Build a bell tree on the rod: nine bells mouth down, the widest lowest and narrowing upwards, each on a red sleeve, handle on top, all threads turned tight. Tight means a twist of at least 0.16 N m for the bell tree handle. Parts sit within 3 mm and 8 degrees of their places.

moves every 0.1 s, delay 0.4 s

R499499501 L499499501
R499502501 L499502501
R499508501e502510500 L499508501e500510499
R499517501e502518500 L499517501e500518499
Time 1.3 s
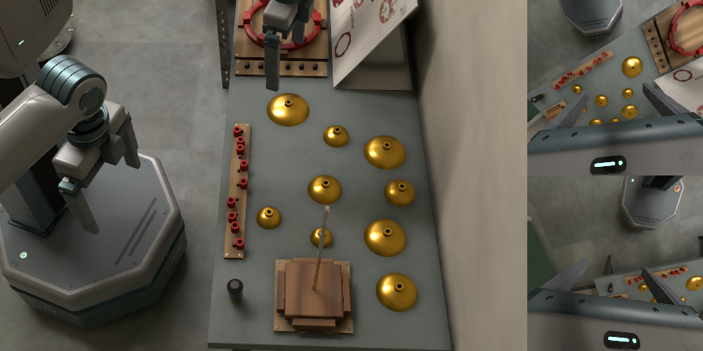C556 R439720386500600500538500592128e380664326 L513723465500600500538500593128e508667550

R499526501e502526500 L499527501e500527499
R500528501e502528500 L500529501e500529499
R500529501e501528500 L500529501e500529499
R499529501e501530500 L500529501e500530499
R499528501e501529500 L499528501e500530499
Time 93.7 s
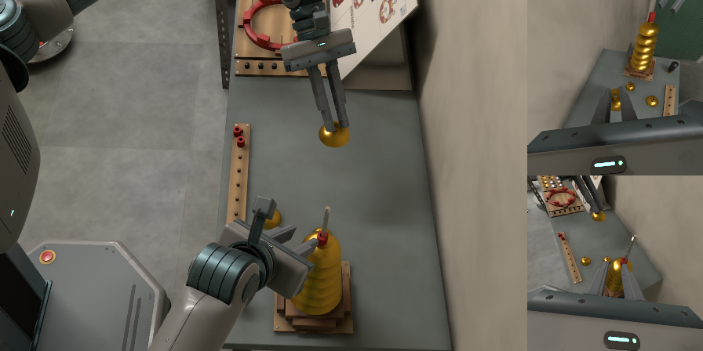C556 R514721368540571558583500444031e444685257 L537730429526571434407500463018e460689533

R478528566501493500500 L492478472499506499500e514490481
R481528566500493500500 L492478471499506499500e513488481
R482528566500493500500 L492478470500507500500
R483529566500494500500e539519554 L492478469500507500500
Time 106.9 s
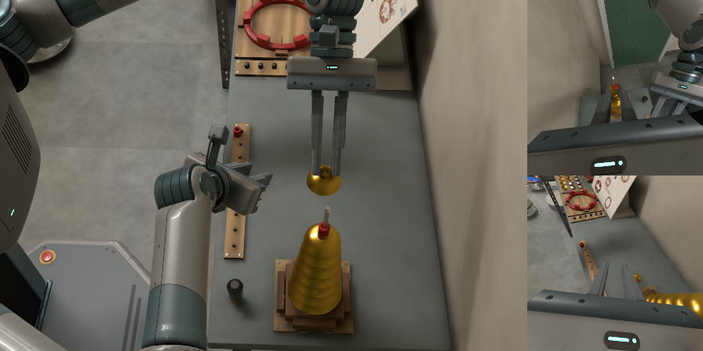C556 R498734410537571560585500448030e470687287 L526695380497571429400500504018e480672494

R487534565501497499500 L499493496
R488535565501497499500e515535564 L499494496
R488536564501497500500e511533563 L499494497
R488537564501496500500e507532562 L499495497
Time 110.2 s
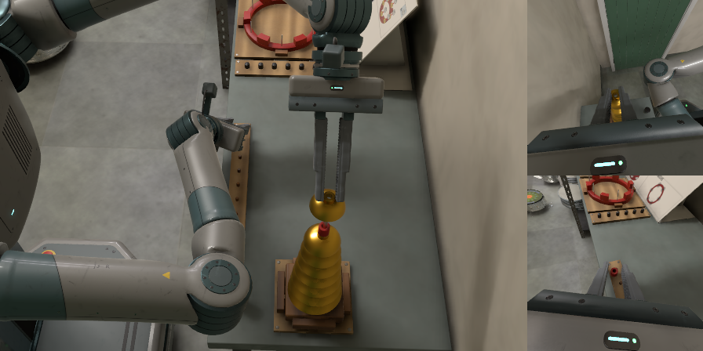C556 R488776469530571564590500457030e482721343 L526693366497571429400500504018e483669482

hold
hold
R499499500501500500494
hold
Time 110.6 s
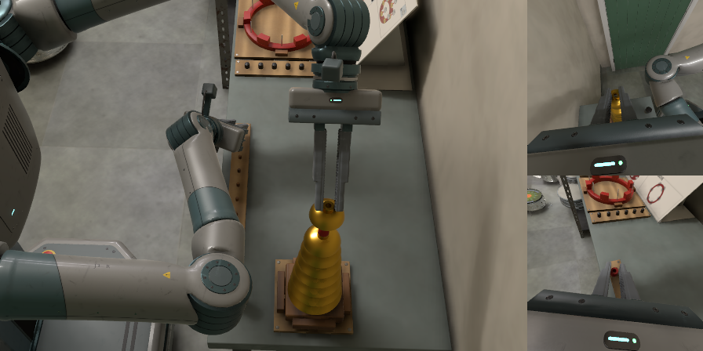C556 R488777469530571564590499457017e482721343 L526697366497571429400500504018e483671482

hold
hold
R498492499e502491500 L498505499
R499485499 L498512500
R499478498 L498522500
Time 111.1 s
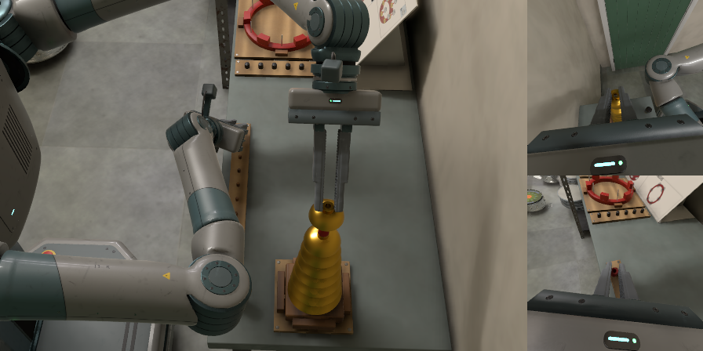C556 R488777469530570564590500457016e482721342 L526697366497571429400500504018e483671482

R499474495 L498528499
R501465485499501500500 L499529499
R503457473499502500500e505467474 L499524499
R505451459500503500500e503462461 L499517499e502509500
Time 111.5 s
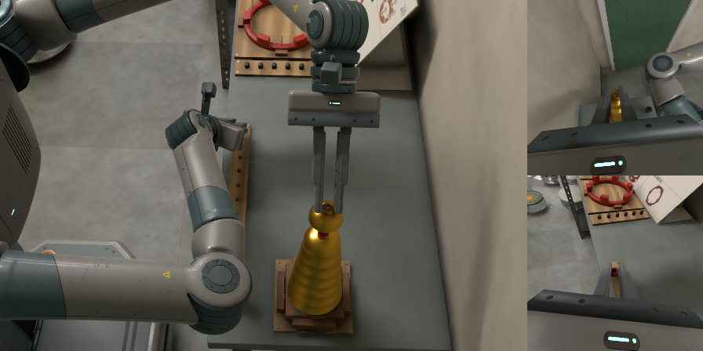C556 R488774469530570564590500457016e482718342 L526700366497571429400500504018e483673483

R506451448500503500500 L499509499500500500515
R507455440500503500500
R508459436500503500500e492466435
R510463433500503500500 L499500501
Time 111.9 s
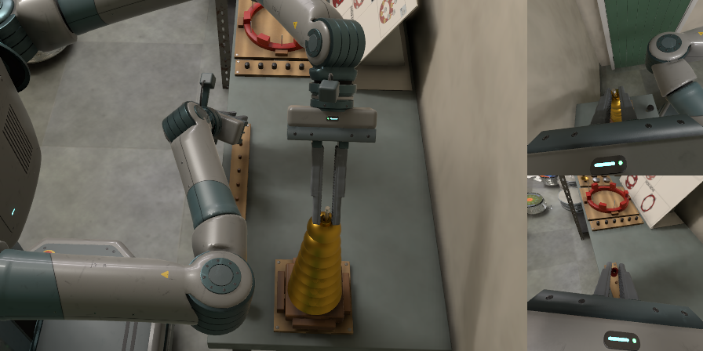C556 R489762462531571564590500456016e484709337 L526708366497571429400500504018e484677484

R510466432500503501500 L499498504
R511468431500503501500 L499497510
R511469431500503500500e473474430 L500498517
R511470431499503500500 L501506528
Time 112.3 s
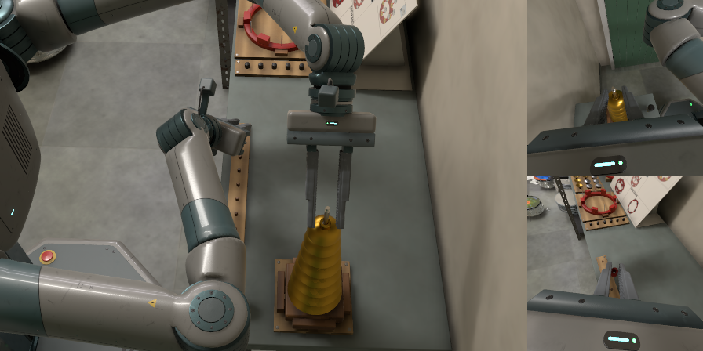C556 R492749443534570563588500453016e482699318 L526710365497571429400500504033e484678484

R512471431499503500500 L502516538
R513472431499503500500 L504529543
R513473432500503500500e458483438 L505540542
R514472432500503500500 L506547537
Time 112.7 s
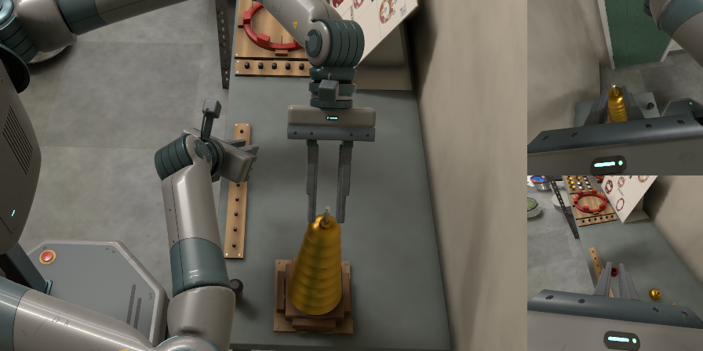C556 R496739422536570562587500450016e475691296 L526709370497571429400500504033e483678488

R515472431500503500500 L505551532
R517471431500503500500 L504552528
R518470432500503500500 L504554525
R520468433500503500500e457493462 L504555522e495530512
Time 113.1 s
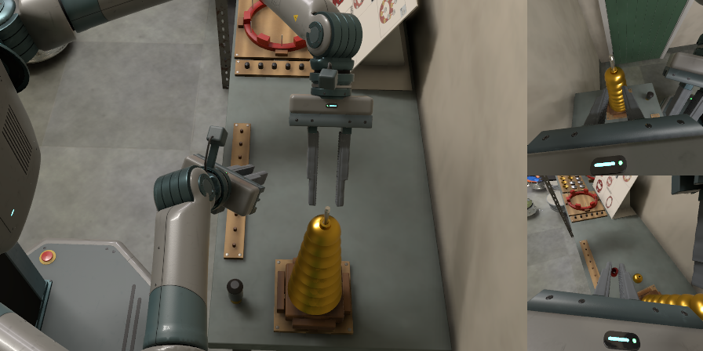C556 R500731401538570560585500447016e463685276 L528720382497570429400500504033e481686499

R522466436500503500500e461492468 L504557520
R525462441499504500500 L504559518
R527460448499504500500 L504561517
R529458463500504500500 L504563515
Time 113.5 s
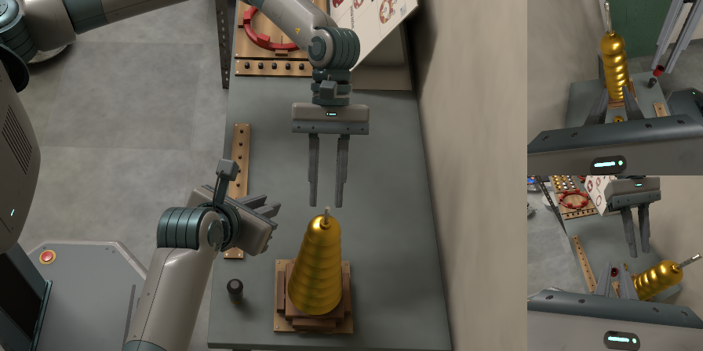C556 R506722379539570559583500445016e448683261 L530737390497570429400500504033e479696505

R529459479500503500500 L503561512
R524464494 L502551509
R518472504 L501538506
R510482507 L500522503
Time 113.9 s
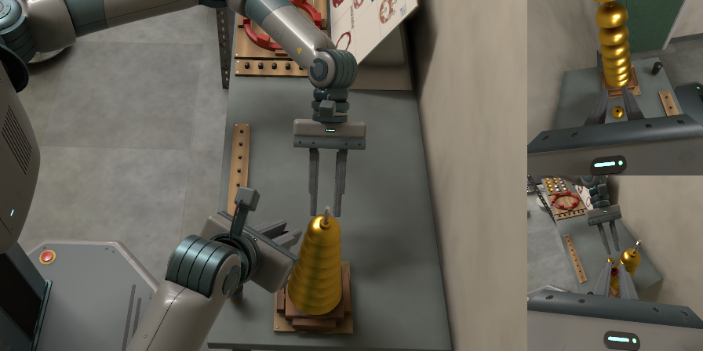C556 R514710362541570558581500442016e440680255 L531755396497571429400500504033e477706508

R505490505
hold
L499500500
hold
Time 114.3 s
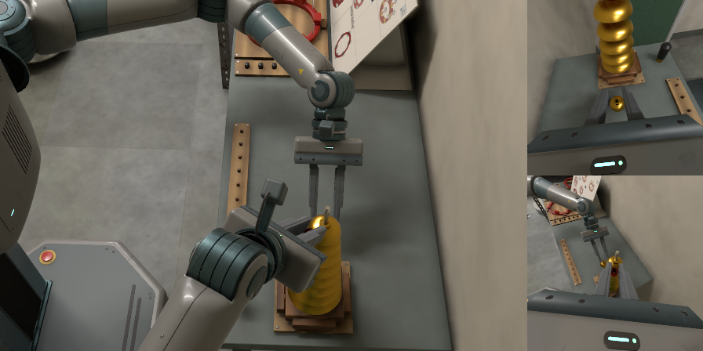C556 R521701361542571557580500440016e443676258 L532769398497571429400500504033e476714508

hold
hold
hold
R498500502 L499498501
R498500503
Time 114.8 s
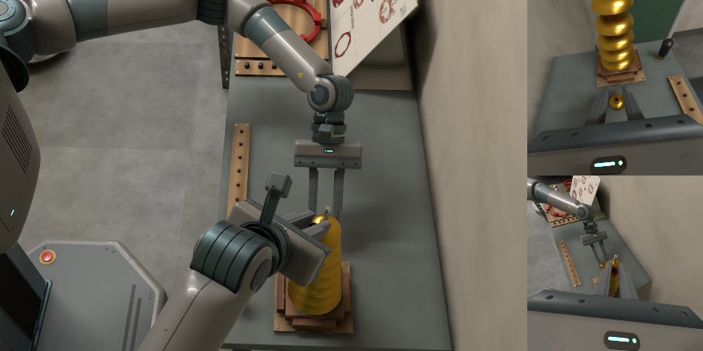C556 R522700362542570557580500440016e443676258 L532771398497571429400500504033e476715508

L499498502
hold
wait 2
R500483502 L499507500
R503470505 L499515500
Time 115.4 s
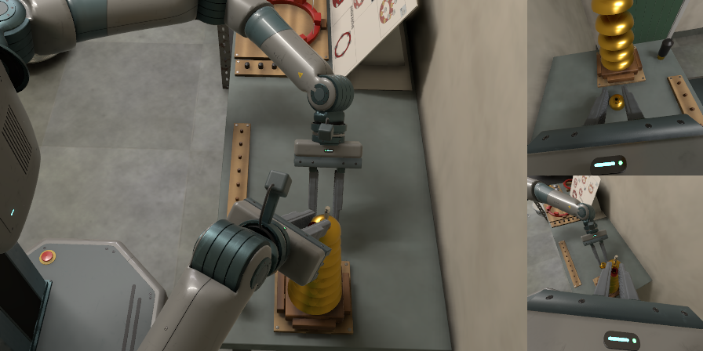C556 R522700362542570557580500440016e444676259 L532770398497571429400500504033e476714508

R508468513 L499519500
R513478521e519483522 L500517500
R514491522e518489520 L500511500
R512500518e515496515 L500506500500500500479
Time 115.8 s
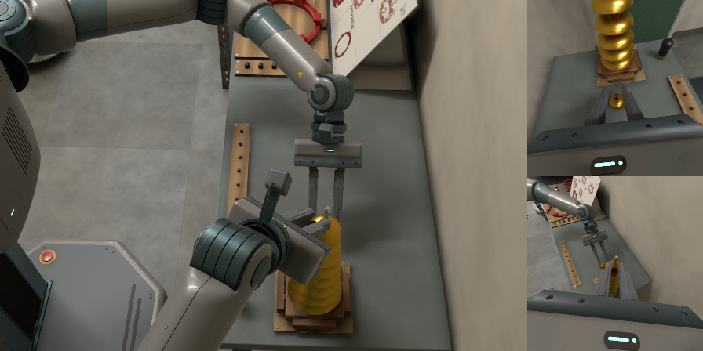C556 R522697363542570557580500440016e444674259 L532772398497571429400500504033e476715508

R507506511500501499500
R502509505
hold
hold
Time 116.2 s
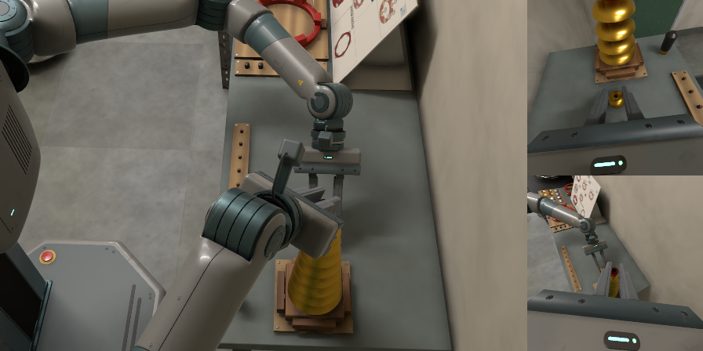C556 R526692369542571557580500440016e449670265 L532777398497571429400500504028e476718507

L499500501500500500492
R499500500
hold
hold
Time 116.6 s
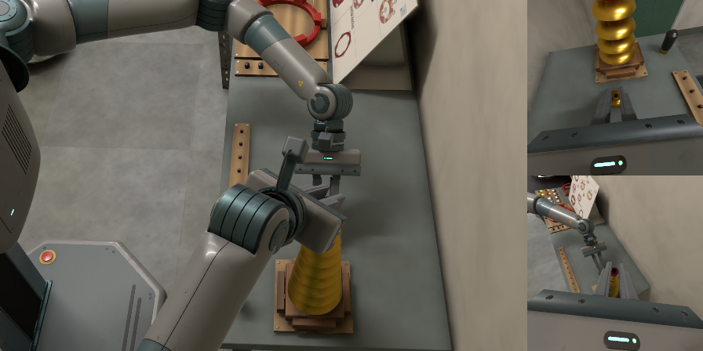C556 R527695370543570557580500440016e450671265 L532777398497571429400500504018e475718507

hold
R499499501
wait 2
R499511501 L499493500
R499521501 L499485500
R499527500 L498471499
R498524500 L498458498
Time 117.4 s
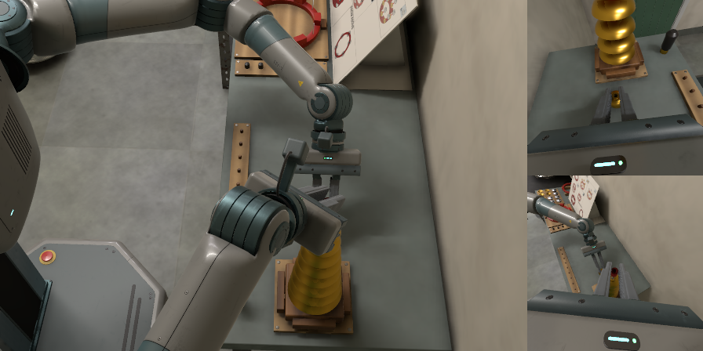C556 R527695370543570557580500440016e450671265 L532777398497570429400500504018e475718507

R498517500 L497449498e504471502
R498509500500500500514 L497446497
R499504500 L497447496
R499501500 L497450495
